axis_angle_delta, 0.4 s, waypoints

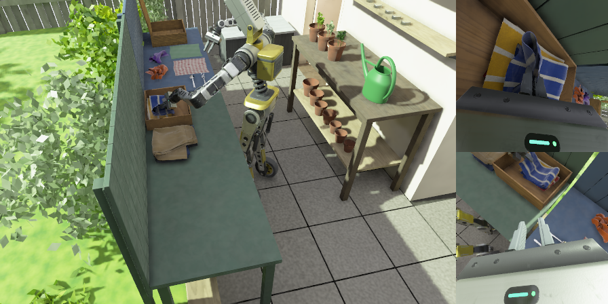R 469 -121 1106, 17 69 -70, 97 0 24, 25. L 557 352 885, 77 10 -63, 56 -57 60, 3. Base. Camera -765 1752 2112, 38 -65 -66, -88 -48 -3

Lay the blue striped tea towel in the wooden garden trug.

right position: 0.0 0.0 0.0
left position: -0.3 0.4 -0.9; rotation: -0.82 -0.57 -0.07 1.0; gripper: 0.4
base: 0.0 0.0 0.0
